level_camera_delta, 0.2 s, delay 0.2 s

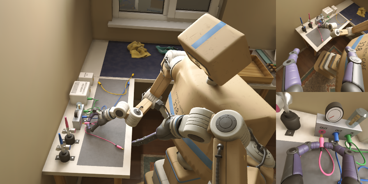R -222 914 840, -79 60 13, 1 -19 98, 7, tips 0 -13 130, 0 11 130. L 75 556 501, -41 71 57, 69 -18 71, 126, tips 0 75 146, 0 -74 147. Base. Camera 945, 4 63 78, 100 -6 0

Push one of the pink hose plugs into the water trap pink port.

R497500501500505500493t500513492i500482489 L500500500500500500500
